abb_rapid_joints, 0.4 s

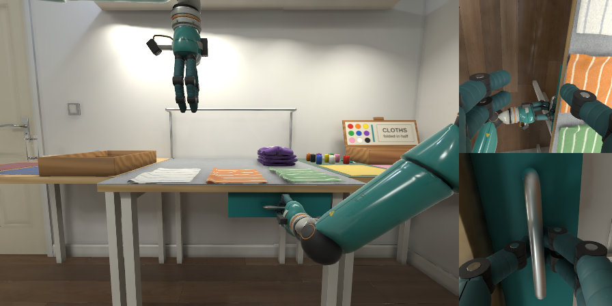R joints 98 46 -112 84 -24 -70 -41, 719 -176 700, 99 1 -10, -10 2 -99, 0, tips 0 -6 145, 12 3 147, -12 4 146. L joints 131 53 -68 86 -84 101 64, 572 88 1006, 18 0 -98, 98 1 18, 48, tips 0 33 145, 12 -32 147, -12 -32 147. Torso joints 342. Base. Head 0 5. Camera 182 0 927, 100 0 -9, 0 -100 0
T_ROB_R: MoveAbsJ [97.9,45.9,-111.8,83.5,-23.6,-70.4,-41.1], vmax, fine, tool0;
T_ROB_R: g_MoveTo 0.0;
T_ROB_R: Set_thumb [0.0,-5.6,144.8];
T_ROB_R: Set_index [11.5,2.8,146.6];
T_ROB_R: Set_middle [-11.5,4.0,146.0];
T_ROB_L: MoveAbsJ [131.4,53.0,-68.1,86.0,-83.5,101.5,64.0], vmax, fine, tool0;
T_ROB_L: g_MoveTo 48.2;
T_ROB_L: Set_thumb [0.0,33.3,145.3];
T_ROB_L: Set_index [11.5,-32.1,146.7];
T_ROB_L: Set_middle [-11.5,-32.0,146.6];
Set_torso [341.6];
Set_base [0.0,0.0,0.0];
Set_head [0.0,5.0];

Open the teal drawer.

T_ROB_R: MoveAbsJ [97.6,47.8,-111.8,89.2,-23.3,-73.3,-42.7], vmax, fine, tool0;
T_ROB_R: Set_thumb [0.0,5.4,139.1];
T_ROB_R: Set_index [11.5,-6.5,141.7];
T_ROB_R: Set_middle [-11.5,-3.2,142.2];
T_ROB_L: g_MoveTo 48.5;
T_ROB_L: Set_thumb [0.0,33.4,145.3];
T_ROB_L: Set_index [11.5,-32.2,146.7];
T_ROB_L: Set_middle [-11.5,-32.2,146.6];
Set_base [0.0,0.2,0.0];
Set_head [0.1,5.0];
